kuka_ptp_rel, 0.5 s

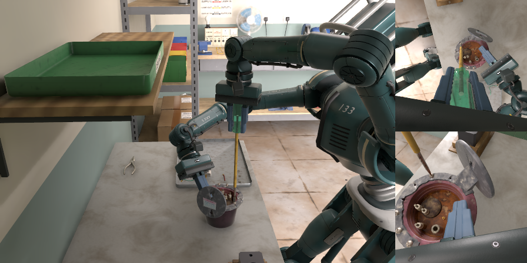R joints 81 15 -91 61 -50 74 -92, 495 39 100, -36 62 -69, 80 59 10, 0. L joints 145 18 -124 91 -38 83 120, 419 74 336, 0 -1 -100, 91 -40 0, 23. Torso joints 351. Base. Camera 568 956 703, -5 -92 -39, -100 5 -1

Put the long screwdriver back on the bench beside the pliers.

R: PTP_REL {A1 0.10, A2 0.17, A3 0.01, A4 0.38, A5 -0.03, A6 -0.11, A7 0.19}
L: PTP_REL {A1 -7.37, A2 3.52, A3 12.12, A4 -1.09, A5 -8.31, A6 7.59, A7 -49.58}
L: GRIP(0.3)
